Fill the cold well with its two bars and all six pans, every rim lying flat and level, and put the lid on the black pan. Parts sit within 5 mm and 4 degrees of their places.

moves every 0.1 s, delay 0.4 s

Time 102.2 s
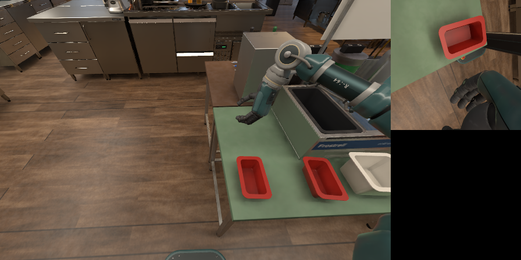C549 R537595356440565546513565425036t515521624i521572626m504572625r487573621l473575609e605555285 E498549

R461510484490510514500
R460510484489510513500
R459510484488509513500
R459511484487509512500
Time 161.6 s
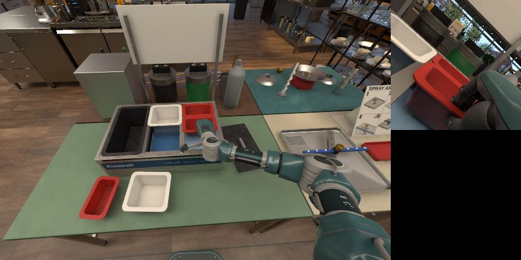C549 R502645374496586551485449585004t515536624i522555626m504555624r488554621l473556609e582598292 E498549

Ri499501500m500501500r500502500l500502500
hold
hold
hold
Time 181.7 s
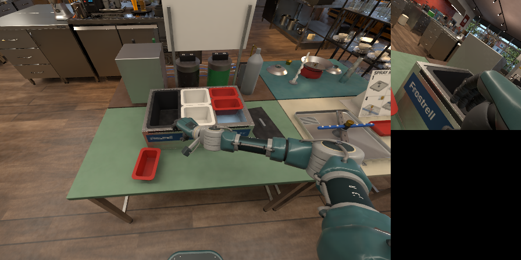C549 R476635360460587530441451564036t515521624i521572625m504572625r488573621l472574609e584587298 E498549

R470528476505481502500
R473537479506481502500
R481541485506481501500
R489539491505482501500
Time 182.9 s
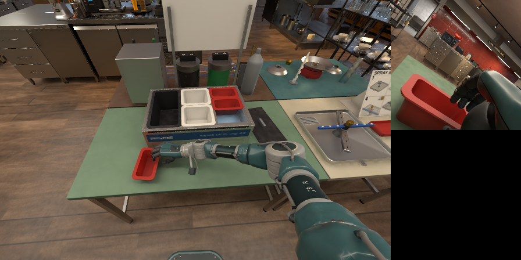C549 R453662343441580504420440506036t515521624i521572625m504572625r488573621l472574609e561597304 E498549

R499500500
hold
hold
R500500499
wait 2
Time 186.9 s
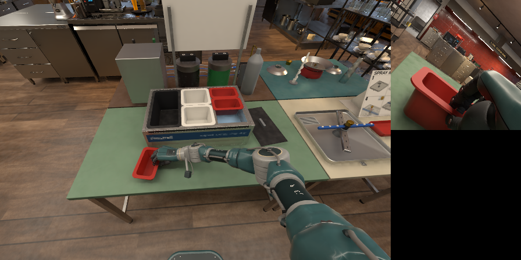C549 R448669343440580504420440505000t516539624i521554625m505554625r488555621l472551609e553602302 E498549

R499443499
R498440500
R498439500
R504441502500502500500
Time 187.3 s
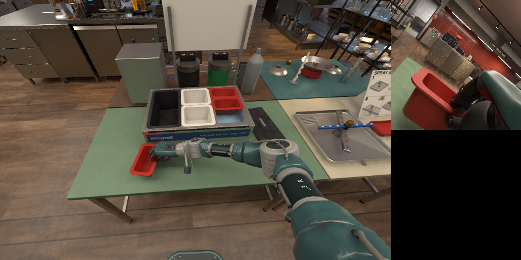C549 R448658343441580504420441505000t516539624i521554626m505554625r488555621l473550609e557597305 E498549

R514445506500506501500
R528458511500512501500
R540475516500516500500
R547490518500519500500
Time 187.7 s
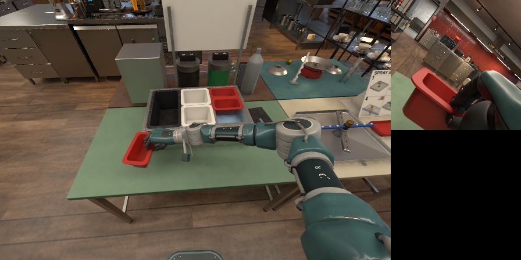C549 R448634343441581504420441505000t516539624i521554626m505554625r488555621l473550609e564580310 E498549

R549496520500520500500
R549499519501520500500
R548498520501520500500
R548499519500520500500
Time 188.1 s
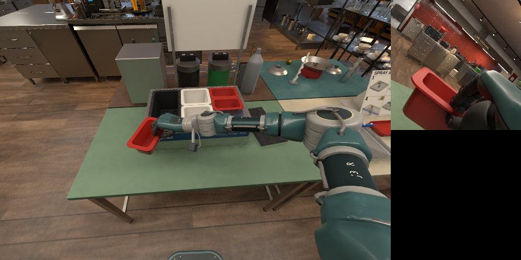C549 R461620348443581514422441520000t516539624i521554626m505554625r488555621l473550609e577569308 E498549

R548498520500520500500
R548499520500520500500
R548499520501521500500e519510476
R548498519501521500500e516508478
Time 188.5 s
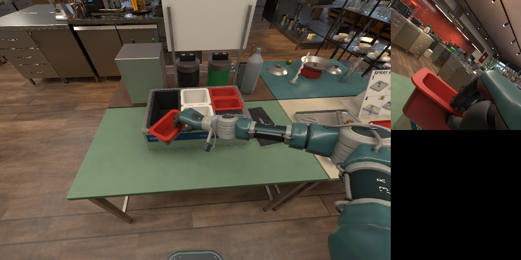C549 R481619358448580530431440540000t516539624i521554626m505554625r488555621l473550609e591573297 E498549

R547498520501520500500
R547498520500520500500
R547498520500520499500
R548497520501521499500
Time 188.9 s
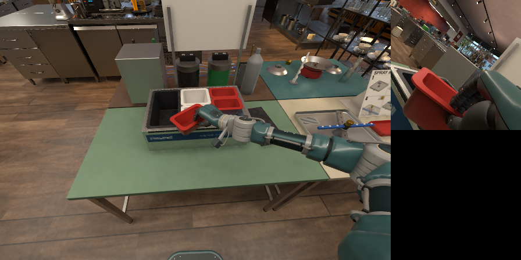C549 R501619367459580543445440558000t516539624i521554626m505554625r488555621l473550609e600577287 E498549

R548498521501520499500
R546499520500520500500e504501494
R542497519500518500500e503498497
R534497515501515500500e501500499
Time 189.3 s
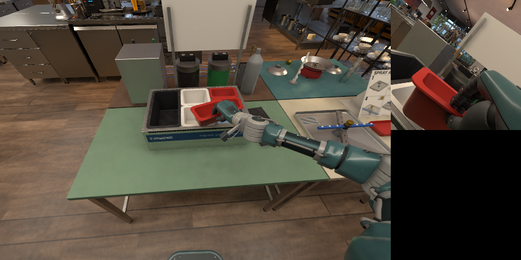C549 R521618376473580553463441571000t516539624i521554626m505554625r488555621l473550609e605579280 E498549

R525498510501511500500
R514499505501507499500
R506498502
R500499500500501500500
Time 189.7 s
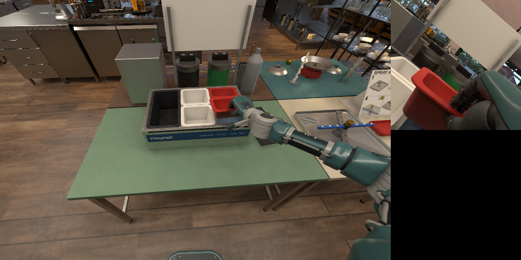C549 R540617385487581558483441579000t516539624i521554626m505554625r488555621l473550609e607579277 E498549

Rt500510497r500497499
hold
hold
hold
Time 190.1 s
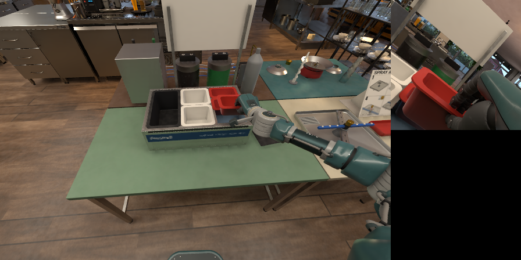C549 R546617387492580559490440579000t516539624i521554626m505554625r488555621l473550609e607579277 E498549

R498498498
hold
hold
hold
R497508498502499498500
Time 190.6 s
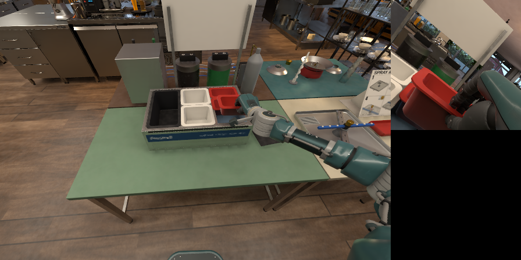C549 R546617387492580559490440580001t516539624i521554626m505554625r488554621l473550609e607579277 E498549

R495519498502498497500
R495530498499498497500
R496532499495499498500m499499499r501497498
R498529498494500499500
R498521498495500499500e496501505
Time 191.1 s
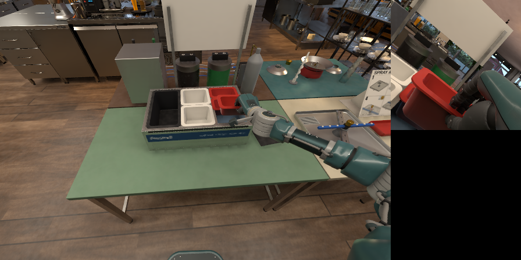C549 R545618387493580560489440579000t516539624i521554626m505554625r488554621l473550609e607580277 E498549

R499511498m500499500r500499499
hold
hold
hold
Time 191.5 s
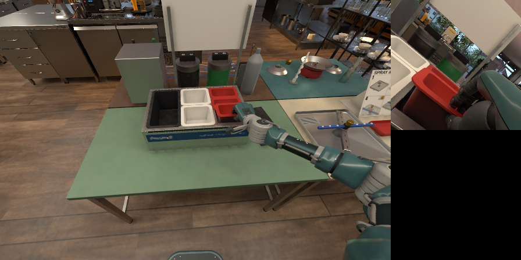C549 R544630387494583556486444582001t516539624i521554626m504554625r488554621l473550609e604585278 E498549

R499499499
R499501500499500500500
R499502500
R500503500499500500500
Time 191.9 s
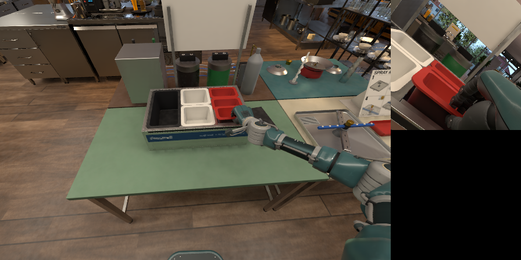C549 R544634387494584554486446583001t516539624i521554626m504554625r488555621l473550609e603585279 E498549

R499504499
R499504499
R498504499
R499502499500500500500
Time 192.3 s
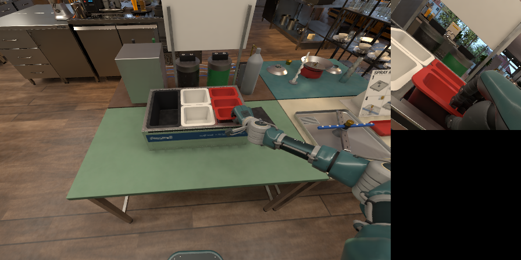C549 R544634387494585553486447584001t516539624i521554626m504554625r488555621l473550609e603585279 E498549

hold
hold
R499498499t499508498i499494498r500499499
R499497499t500503499i500498499m500499500r500499500
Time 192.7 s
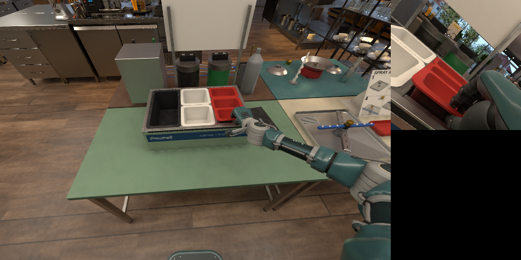C549 R544637387494585552486447584001t516539624i521554626m504554625r488555621l473550609e603586279 E498549

R499497499t500499500i500501500m500501500r500501500l500501500
R499497499t500500499i500499500r501500500
R499497499t500499500i500500499r500501500
R499497498t500501500i500499500
R499497498t500497500i500503500m500503500r500503500l500503500
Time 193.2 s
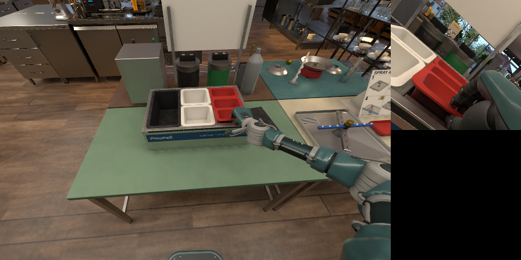C549 R544636387494585552486448584001t516538624i521555626m504554625r488555621l473550609e603586280 E498549

R499497498i500504500m500504500r500503500l500505500
Rt500490500i500512500m500509500r500508500l499512500
R499498498t500496500i500505499m500502500r500503500l500508500
R499497497t499492500i500507499m500506500r500507500l500511500
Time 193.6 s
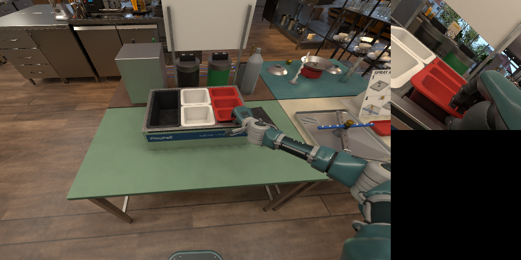C549 R544636387494585552486447584004t516536624i521556626m504555625r488556621l473551609e603585279 E498549

R499497497t499488499i500507499m500509500r500510500l500512501
R499497497t499486499i500508500m500510500l500511501
R499498497t500495500l500508500
Rt500501500
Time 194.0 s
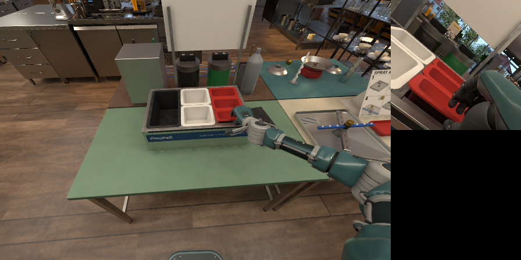C549 R544635387494585552486447584020t516529624i521565626m504562625r488563621l472561609e603585279 E498549

Rt500503501
hold
hold
R500492494500499500500t500501500
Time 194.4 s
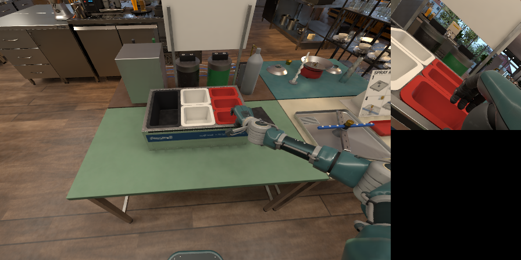C549 R544634386494585552486447584039t515518624i521572625m504571625r488572621l472573610e604584279 E498549

R501486489500498499500
R505486486502494497500
R507494486503489494500
R510499487504485493500
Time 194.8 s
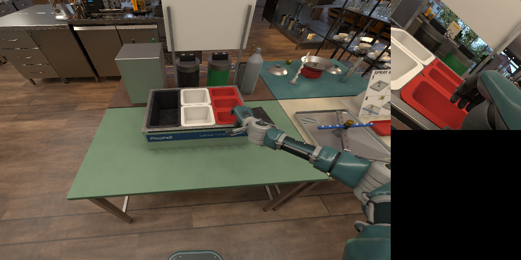C549 R544634386494585552486447584037t515521625i521573625m504572625r488572621l472575609e604584279 E498549

R511501487505483494500
R511502487506482495500
R511503487507482496500
R510503487507482496500
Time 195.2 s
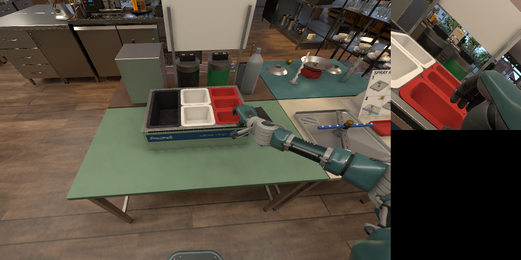C549 R546630382493584554477446581036t515521624i521573625m504572625r488572621l472575609e608581275 E498549

R510503487508483496500
R510502488508483496500
R511503487508483495500
R512502487508484494500e495520485
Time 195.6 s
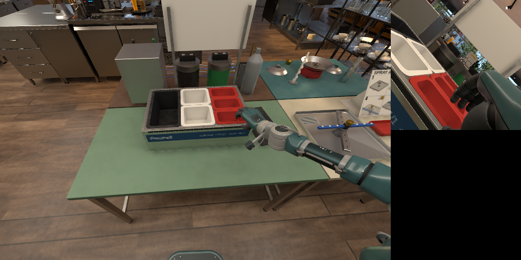C549 R550630377486580559455442568036t515521624i521573625m504572625r488572621l472575609e612581267 E498549

R511502487508484493500
R511502487507485491500
R511501488506485489500
R512501487504486487500
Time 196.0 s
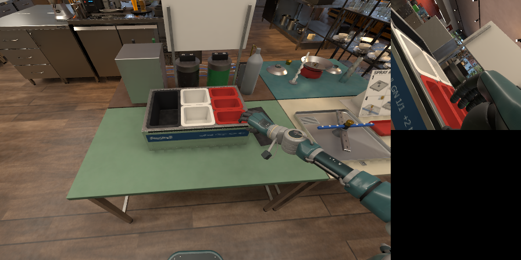C549 R555632373477574563437439548036t515521624i521573625m504572625r488572621l472575609e612590258 E498549

R511501487503487486500
R511500487502488486500
R510500488501488485500
R510500488500488485500
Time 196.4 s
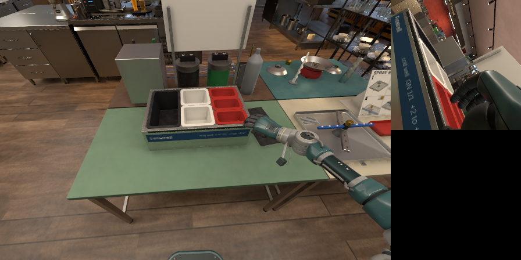C549 R560633368472571565422444527036t515521624i521573625m504572625r488572621l472575609e611593255 E498549

R511500488500488485500
R511500487500488485500
R511500487500487486500
R510500488500487488500
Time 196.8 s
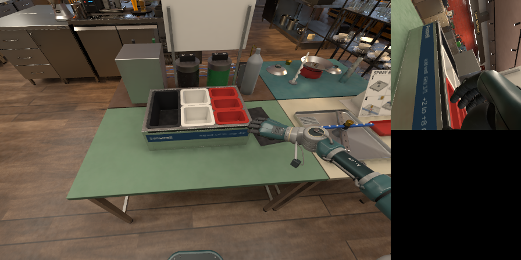C549 R565634363475573563409460510036t515521624i521573625m504572625r488572621l472575609e614587255 E498549

R510501489501488491500
R507501491501490493500
R504500494501493496500
R501499497
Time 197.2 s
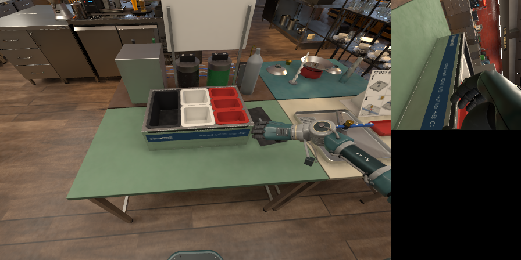C549 R569634358480578560402480494036t515521624i521573625m504572625r488572621l472575609e616582255 E498549

R499499498500499499500
hold
hold
hold
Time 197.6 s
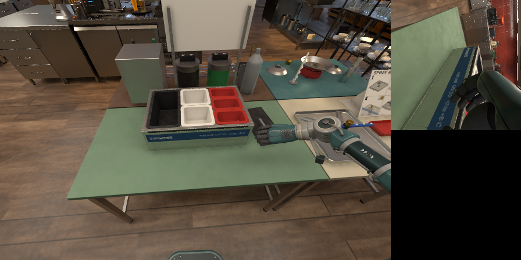C549 R573635355480579558403491480036t515521624i521573625m504572625r488572621l472575609e616580256 E498549

B502499500
B508496500
B517491500
B527486500
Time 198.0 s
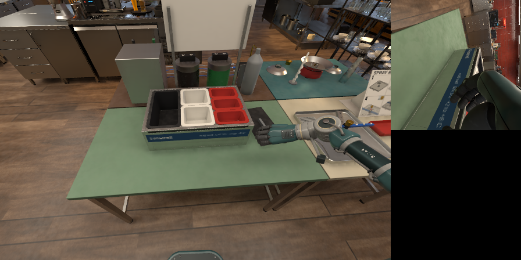C549 R573635355480579558403491479036t515521624i521573625m504572625r488572621l472575609e616580256 E498549

B536482501
B544478501
B549475501
B553473500
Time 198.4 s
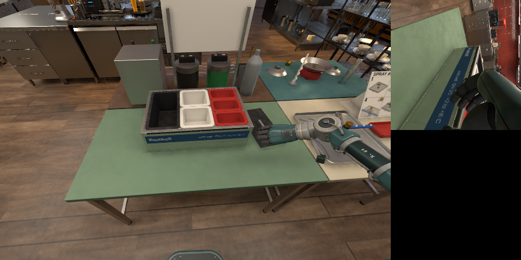C549 R574635356481579558403492479036t515521624i521573625m504572625r488572621l472575609e616580256 E498549

B556472500
B557472500
B556472501
B553473501
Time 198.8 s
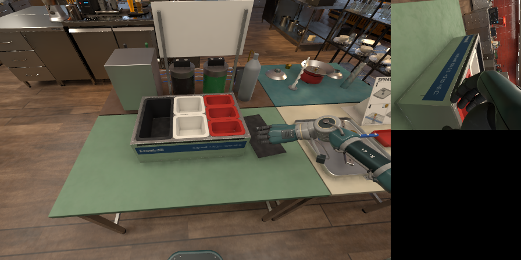C549 R573635355480579558403491479036t515521624i521573625m504572625r488572621l472575609e615580254 E498549

B550475501
B544478500
B537481500
B529485500
